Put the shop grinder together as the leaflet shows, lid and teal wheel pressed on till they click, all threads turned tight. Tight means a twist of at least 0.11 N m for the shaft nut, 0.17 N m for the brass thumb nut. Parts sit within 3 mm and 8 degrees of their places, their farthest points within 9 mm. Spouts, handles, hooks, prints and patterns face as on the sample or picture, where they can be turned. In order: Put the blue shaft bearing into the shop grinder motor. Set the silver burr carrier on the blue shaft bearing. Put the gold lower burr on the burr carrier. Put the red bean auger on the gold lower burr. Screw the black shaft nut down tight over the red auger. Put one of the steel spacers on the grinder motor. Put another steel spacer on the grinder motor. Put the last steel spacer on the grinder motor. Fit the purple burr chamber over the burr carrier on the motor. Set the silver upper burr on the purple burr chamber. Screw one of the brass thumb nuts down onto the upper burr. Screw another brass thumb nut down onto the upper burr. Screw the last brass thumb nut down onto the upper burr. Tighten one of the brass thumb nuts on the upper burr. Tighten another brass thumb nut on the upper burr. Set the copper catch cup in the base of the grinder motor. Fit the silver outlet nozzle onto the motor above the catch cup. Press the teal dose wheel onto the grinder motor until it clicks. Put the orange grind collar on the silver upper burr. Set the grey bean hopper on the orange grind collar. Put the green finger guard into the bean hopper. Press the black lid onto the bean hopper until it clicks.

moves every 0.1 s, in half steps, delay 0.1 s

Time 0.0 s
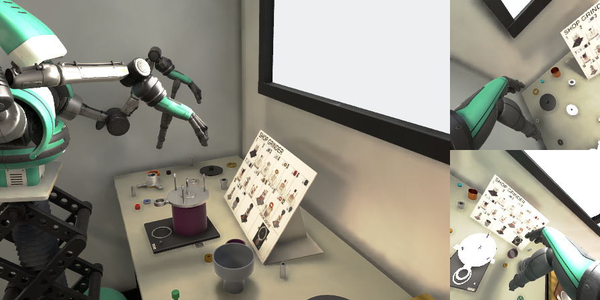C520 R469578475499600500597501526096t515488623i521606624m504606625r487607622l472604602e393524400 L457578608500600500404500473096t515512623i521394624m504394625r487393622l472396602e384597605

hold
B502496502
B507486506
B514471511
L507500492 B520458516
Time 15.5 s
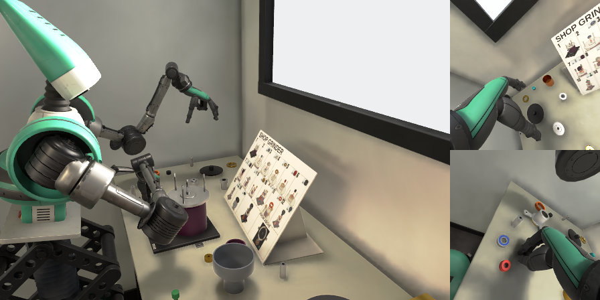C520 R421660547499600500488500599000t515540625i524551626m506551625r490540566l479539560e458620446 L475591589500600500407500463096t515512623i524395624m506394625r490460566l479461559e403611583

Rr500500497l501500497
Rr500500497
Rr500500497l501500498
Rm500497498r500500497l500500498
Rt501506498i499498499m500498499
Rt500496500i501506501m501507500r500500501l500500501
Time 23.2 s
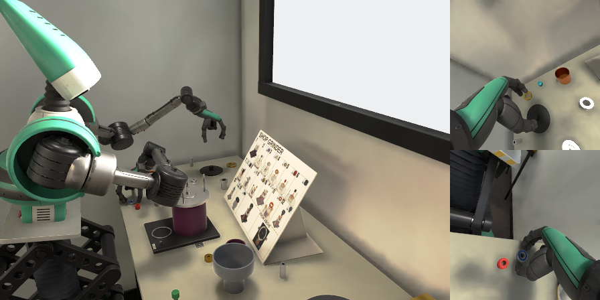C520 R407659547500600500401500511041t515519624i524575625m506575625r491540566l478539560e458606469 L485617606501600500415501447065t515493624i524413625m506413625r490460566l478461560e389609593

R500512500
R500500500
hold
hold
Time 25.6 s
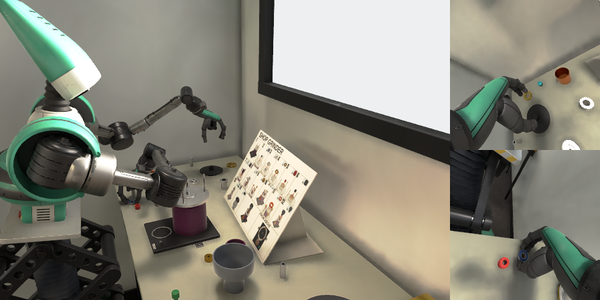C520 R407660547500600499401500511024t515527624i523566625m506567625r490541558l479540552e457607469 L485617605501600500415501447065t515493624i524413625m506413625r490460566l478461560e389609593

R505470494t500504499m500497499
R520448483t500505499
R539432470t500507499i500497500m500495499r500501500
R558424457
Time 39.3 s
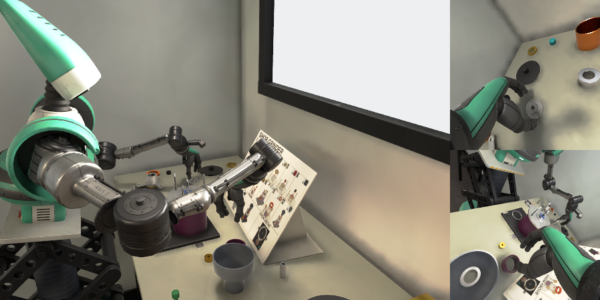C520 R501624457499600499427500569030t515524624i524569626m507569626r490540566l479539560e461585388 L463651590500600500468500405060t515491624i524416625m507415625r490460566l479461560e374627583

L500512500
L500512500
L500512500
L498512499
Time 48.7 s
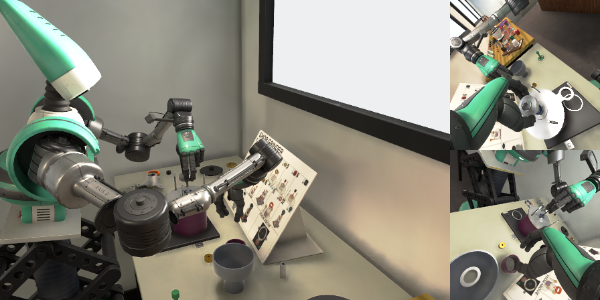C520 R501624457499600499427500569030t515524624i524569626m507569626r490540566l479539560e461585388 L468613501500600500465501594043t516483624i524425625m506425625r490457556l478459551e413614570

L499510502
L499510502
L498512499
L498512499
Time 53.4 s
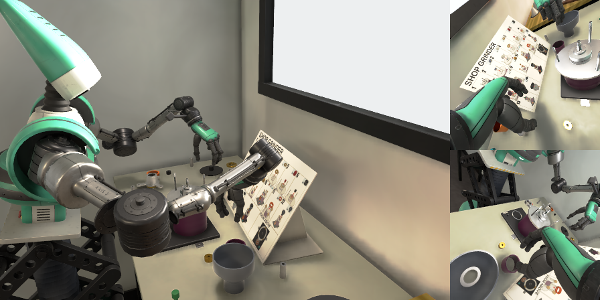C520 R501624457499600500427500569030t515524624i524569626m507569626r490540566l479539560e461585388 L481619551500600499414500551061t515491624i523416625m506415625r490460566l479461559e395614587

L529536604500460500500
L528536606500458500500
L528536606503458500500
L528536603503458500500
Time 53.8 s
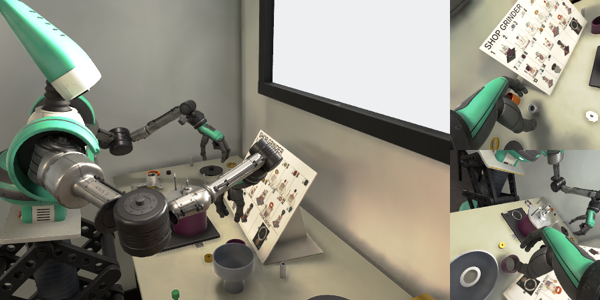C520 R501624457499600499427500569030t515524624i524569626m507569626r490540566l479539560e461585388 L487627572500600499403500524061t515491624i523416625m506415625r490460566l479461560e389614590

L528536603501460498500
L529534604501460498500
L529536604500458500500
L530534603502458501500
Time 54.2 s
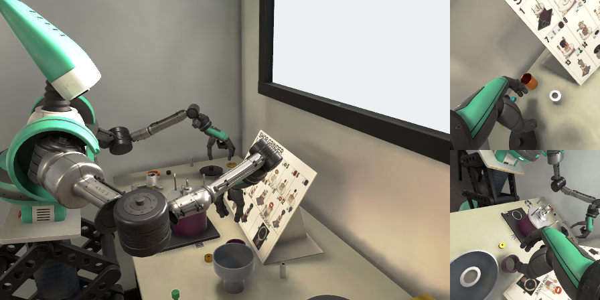C520 R501624457499600499427500569030t515524624i524569626m507569626r490540566l479539560e461585388 L493634594500600499400500495061t515491624i523416625m506415625r490460566l479461560e389614590

L529536604503460500500
L529534604503460500500
L529534601501460498500
L529534599501460498500
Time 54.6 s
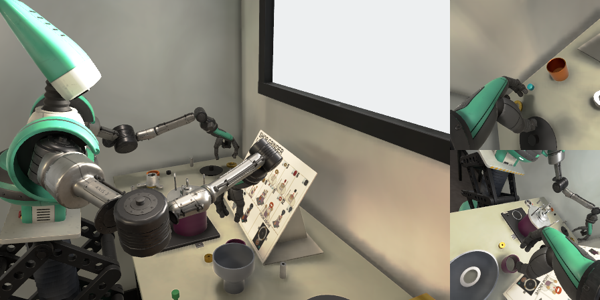C520 R501624457499600499427500569030t515524624i524569626m507569626r490540566l479539560e461585388 L498642616499600499406499467061t515491624i523416625m506415625r490460566l479461560e394611589

L527532589503464500500
L524530573503470500500
L518524553501478498500
L511520533501484498500
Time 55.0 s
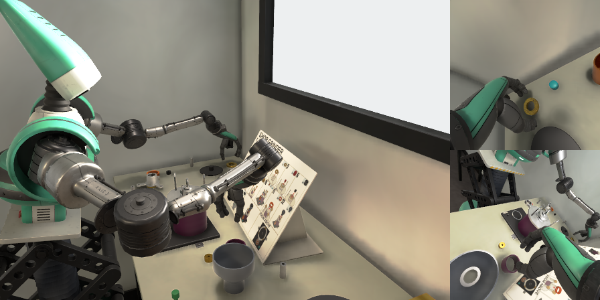C520 R501624457499600499427500569030t515524624i524569626m507569626r490540566l479539560e461585388 L503649633499600499416499446061t515491624i523416625m506415625r490460566l479461560e405605586

L507512516
L505506507
hold
hold
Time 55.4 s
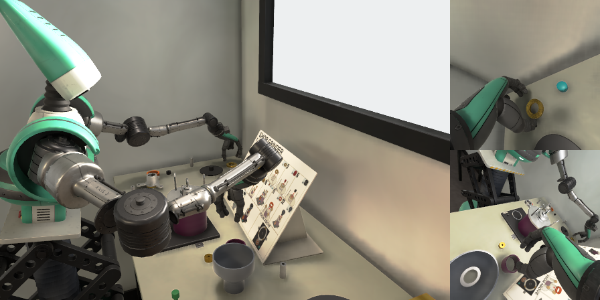C520 R501624457499600499427500569030t515524624i524569626m507569626r490540566l479539560e461585388 L504651636500600499419499442061t515491624i523416625m506415625r490460566l479461560e409602584

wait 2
L500500500
L498504499
L498508499
L498512499
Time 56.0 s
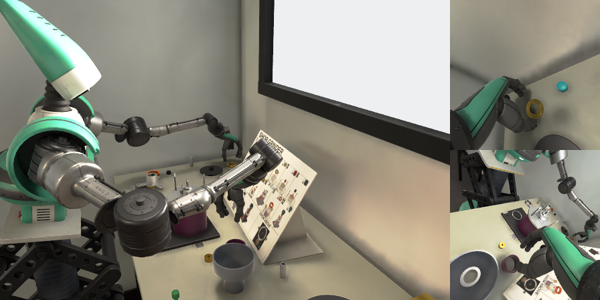C520 R501624457499600499427500569030t515524624i524569626m507569626r490540566l479539560e461585388 L504652636500600499419499442061t515491624i523416625m506415625r490460566l479461560e409602584

L498512499
L498512499
L500510500
L500510500
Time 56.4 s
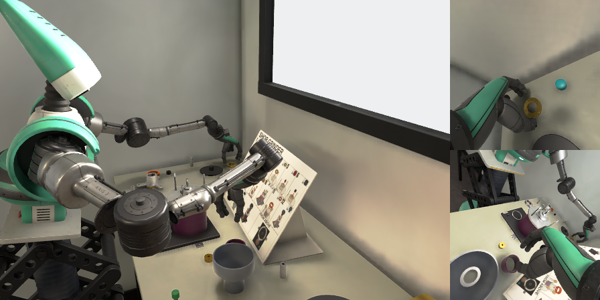C520 R501624457499600499427500569030t515524624i524569626m507569626r490540566l479539560e461585388 L504654636500600499419499442061t515491624i523416625m506415625r490460566l479461560e409603584

L500512500503498500500
L498512499
L500512497500500500500
L500510500
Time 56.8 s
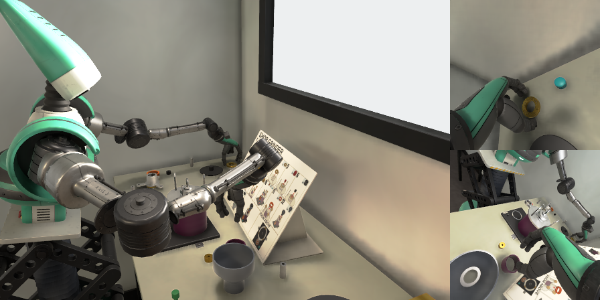C520 R501624457499600499427500569030t515524624i524569626m507569626r490540566l479539560e461585388 L504657636500600501419500441061t515491624i523416625m506415625r490460566l479461560e409604583

L500512500
L500512500
L500512500
L500498500
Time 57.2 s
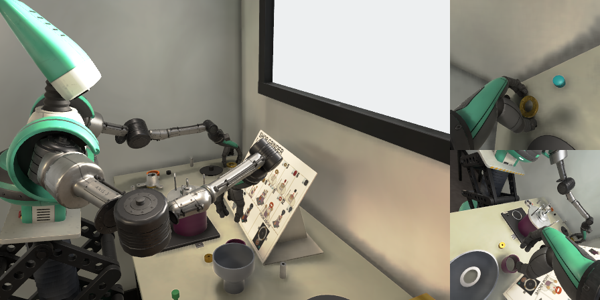C520 R501624457499600499427500569030t515524624i524569626m507569626r490540566l479539560e461585388 L504659636500600500419500441061t515491624i523416625m506415625r490460566l479461560e410604582

hold
hold
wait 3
Lt500499500i500501500m500501500
Lt500495500i500505500m500505500
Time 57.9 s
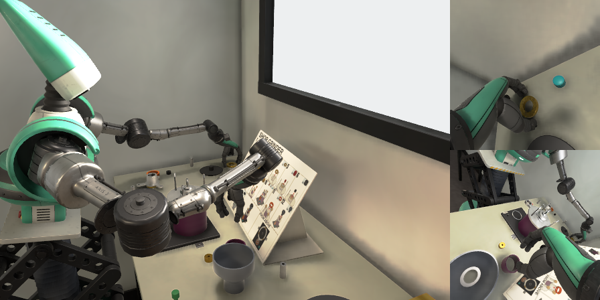C520 R501624457499600499427500569030t515524624i524569626m507569626r490540566l479539560e461585388 L504659636500600500419500441061t515492624i523416625m506415625r490460566l479461560e410603582

hold
Lt500495500i500505500m500505500
Lt500496500i500505500m500505500
Lt500496500i500505500m500505500
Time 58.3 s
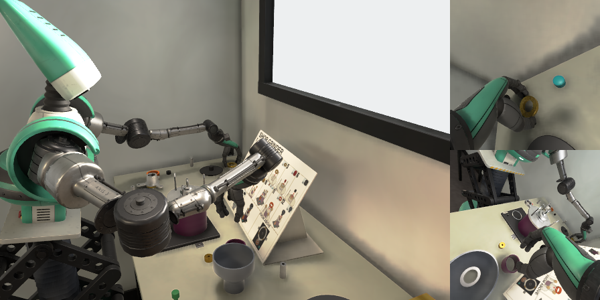C520 R501624457499600499427500569030t515524624i524569626m507569626r490540566l479539560e461585388 L504659636500600500419500441051t515487624i523421625m506420625r490460566l479461560e410603582

Lt500496500i500505500m500505500
Lt500501500i500502500m500505500
L500500500t500498500i500501500m500501500
L500502500t500493499i500502499m500502499r500500499l500500499
Lt500489499i500504500m500502499r500500497l501500497
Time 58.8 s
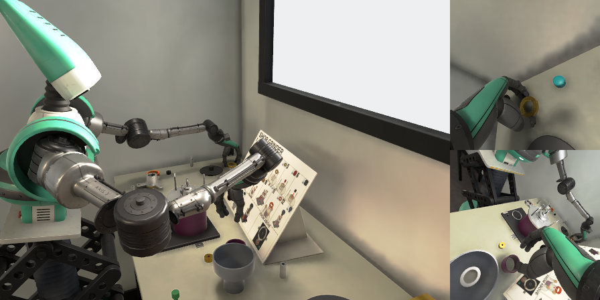C520 R501624457499600499427500569030t515524624i524569626m507569626r490540566l479539560e461585388 L504659636500600500419500441046t515486625i523425626m506425626r490460566l479461560e410603582

L498504499m500503499
Li500505499m500504499r500500497l501499497
Lt501491499m500505499r500500497l501499497
L499502502
Lr500500497l500500498
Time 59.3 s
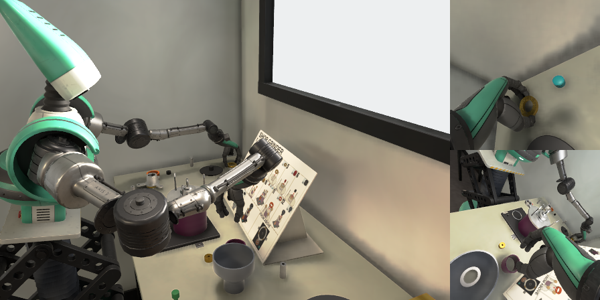C520 R501624457499600499427500569030t515524624i524569626m507569626r490540566l479539560e461585388 L504659636500600500419500441044t515484624i524425625m506425625r490460562l479460556e410604582

Li499505500r500500497l500500498
hold
Lr500499498l500499498
L500504500
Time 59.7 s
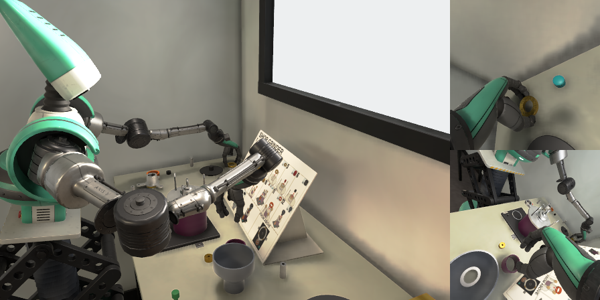C520 R501624457499600499427500569030t515524624i524569626m507569626r490540566l479539560e461585388 L504659636500600500419500441044t515484624i524425626m506425625r491460558l479460553e410603582

hold
Lt501491499r499499499l500499499
hold
L498490496
L496474489500502500500r500499499
L492460472500506500500
L486454449500512500500
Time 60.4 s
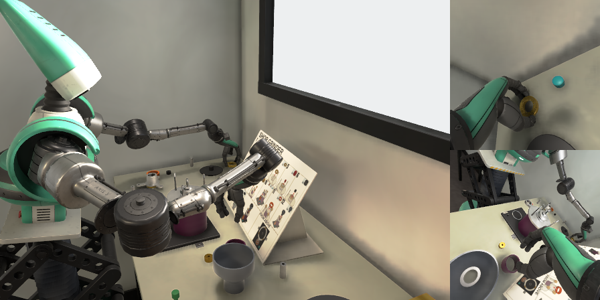C520 R501625457499600499427500569030t515524624i524569626m507569626r490540566l479539560e461585388 L504657635500600500419500442044t515484624i524425626m506425625r490458557l478458551e408605583

L479454424500518500500
L474456407500522500500
L472460397500524500500
L471460393497524500500
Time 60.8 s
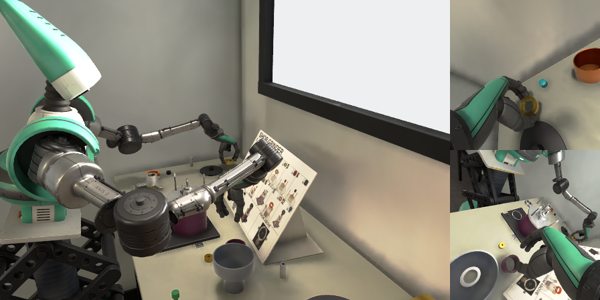C520 R501624457499600499427500569030t515524624i524569626m507569626r490540566l479539560e461585388 L500648622500600501413501451044t515484624i524425626m506425625r490458556l478458551e398612586

L471458393497526500500
L471458396497526500500
L471460396499524502500
L471460393499524502500
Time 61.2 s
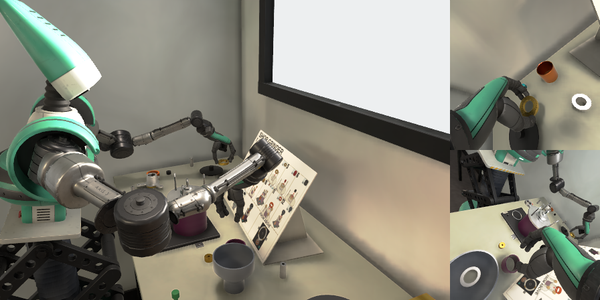C520 R501624457499600499427500569030t515524624i524569626m507569626r490540566l479539560e461585388 L494640600501600501406501467044t515484624i524425626m506425625r490458556l478458551e390617587

L472458392499526502500
L472458394499526502500e497500500
L472458394499524502500
L472458394497524500500
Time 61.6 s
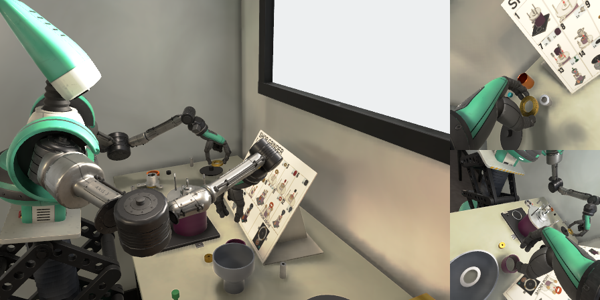C520 R501624457499600499427500569030t515524624i524569626m507569626r490540566l479539560e461585388 L489633579500600501401500483044t515484624i524425626m506425625r490458556l478458551e388618587

L472458392497526500500
L472456394500526500500
L472458394500524500500
L471458396499524502500
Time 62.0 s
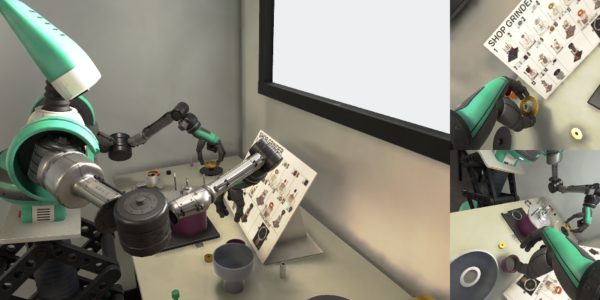C520 R501624457499600499427500569030t515524624i524569626m507569626r490540566l479539560e461585388 L483624557501600501400501501044t515484624i524425626m506425625r490458556l478458551e391619585

L472458394499524502500
L472458394499524502500
L472460394500524500500
L471460396500524500500
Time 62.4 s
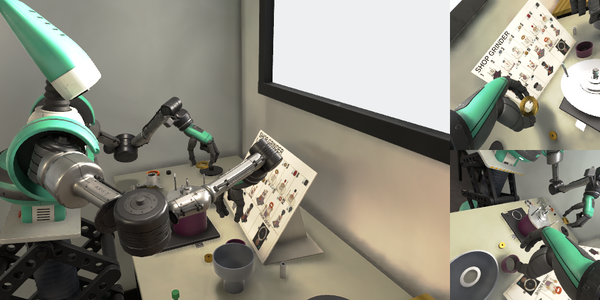C520 R501624457499600499427500569030t515524624i524569626m507569626r490540566l479539560e461585388 L477616536500600500401500517044t515484624i524425626m506425625r490458556l478458551e399618580

L469462395499524502500
L469466395499526502500
L474480407498522499500
L479496424498518499500
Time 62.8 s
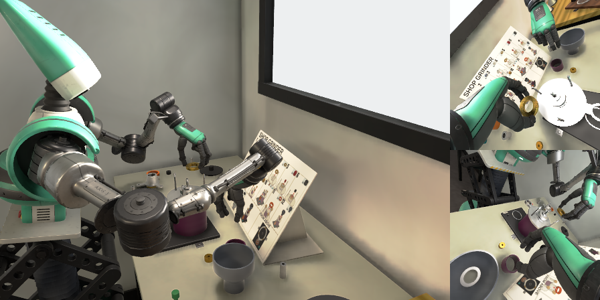C520 R501624457499600499427500569030t515524624i524569626m507569626r490540566l479539560e461585388 L471609514500600500406500534044t515484624i524425626m506425625r490458556l478458551e409616572

L485520447499512502500
L490538468499508502500
L495544485
L498536496
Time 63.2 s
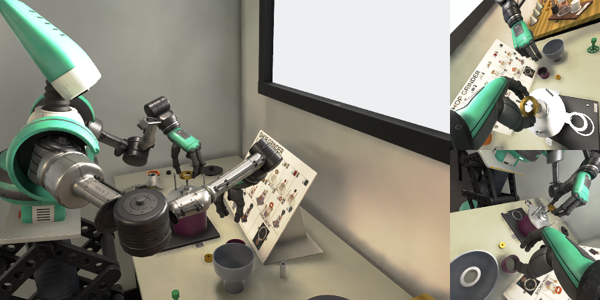C520 R501624457499600499427500569030t515524624i524569626m507569626r490540566l479539560e461585388 L468612502500600500410500543044t515484624i524425626m506425625r490458556l478458551e411618567

L498522499
hold
hold
hold
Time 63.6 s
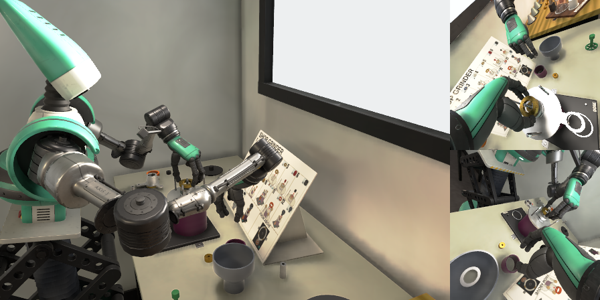C520 R501624457499600499427500569030t515524624i524569626m507569626r490540566l479539560e461585388 L468617501500600500410500543044t515484624i524425626m506425625r490458556l478458551e408620568

hold
L502500501
L502504501499500504500
L504508501498500506500
L503510500
L500510500
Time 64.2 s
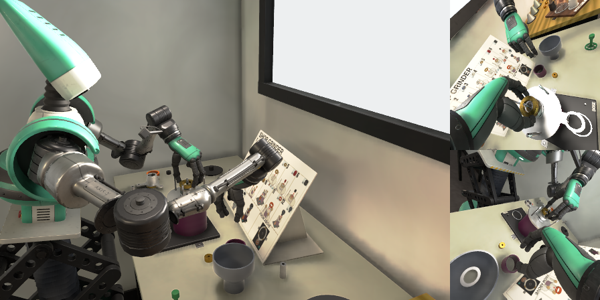C520 R501624457499600499427500569030t515524624i524569626m507569626r490540566l479539560e461585388 L468618501498600499410498543044t515484624i524425626m506425625r490458556l478458551e408620567

L497510500
L499510502
L500510500
L500508500
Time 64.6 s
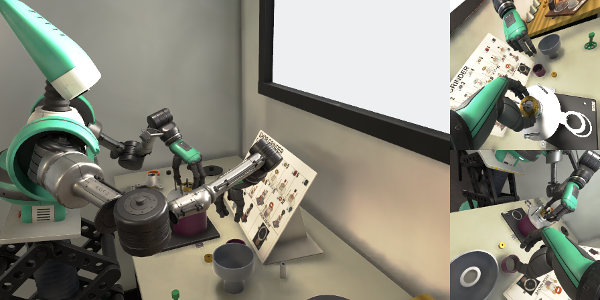C520 R501624457499600499427500569030t515524624i524569626m507569626r490540566l479539560e461585388 L468620501497600499410498543044t515484624i524425626m506425625r490458556l478458551e407621568

hold
L500498500
hold
hold
